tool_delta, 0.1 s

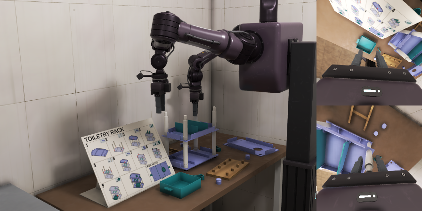R 195 455 1963, 0 100 1, 23 -1 97, 40. L 1 333 1527, 0 100 0, 31 0 95, 40. Base. Camera 685, -1 20 98, 100 3 0

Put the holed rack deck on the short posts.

R500499483500500500501 L500500500 B500500500
